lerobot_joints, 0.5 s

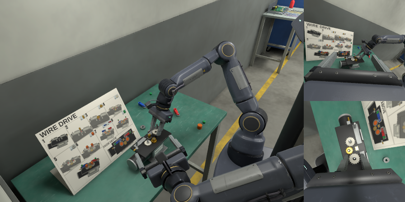R joints 11 35 44 99 142 -53 -15, 479 -38 941, 16 30 -94, 88 -47 0, 37. L joints 28 -17 -6 121 64 72 84, 371 235 1144, 65 -73 -21, -68 -69 26, 110. Torso joints 449. Base. Camera 196 664 1664, 32 -75 -59, -93 -38 -2
{"right_j1.pos": 11.3, "right_j2.pos": 35.0, "right_j3.pos": 44.1, "right_j4.pos": 99.2, "right_j5.pos": 141.6, "right_j6.pos": -52.5, "right_j7.pos": -14.7, "right_grip.pos": 34, "left_j1.pos": 27.7, "left_j2.pos": -17.5, "left_j3.pos": -6.0, "left_j4.pos": 121.2, "left_j5.pos": 64.1, "left_j6.pos": 71.7, "left_j7.pos": 83.9, "left_grip.pos": 100, "t1.pos": 448.8, "forward.pos": 0.0, "left.pos": 0.0, "turn_left.pos": 0.0}

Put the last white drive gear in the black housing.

{"right_j1.pos": 11.4, "right_j2.pos": 36.4, "right_j3.pos": 42.7, "right_j4.pos": 101.0, "right_j5.pos": 139.7, "right_j6.pos": -49.6, "right_j7.pos": -13.7, "right_grip.pos": 25, "left_j1.pos": 27.7, "left_j2.pos": -17.5, "left_j3.pos": -6.0, "left_j4.pos": 121.2, "left_j5.pos": 64.1, "left_j6.pos": 71.7, "left_j7.pos": 83.9, "left_grip.pos": 100, "t1.pos": 448.8, "forward.pos": 0.1, "left.pos": -0.2, "turn_left.pos": 0.0}
